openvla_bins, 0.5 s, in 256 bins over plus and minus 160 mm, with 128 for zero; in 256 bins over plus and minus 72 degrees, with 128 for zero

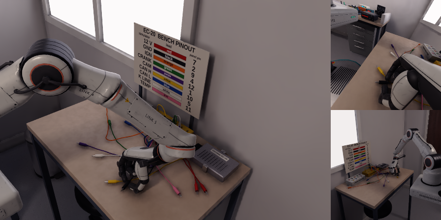R -132 265 966, -30 88 37, -64 -47 61, 7, tips 24 46 154, 25 87 157, 9 62 104, -14 57 90, -30 55 84. Base. Camera 778, 6 -82 -57

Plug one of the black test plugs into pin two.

123 135 128 128 128 128 11 128 130 128 128 127 127 128 128 129 128 128 129 128 128 129 128 128 128
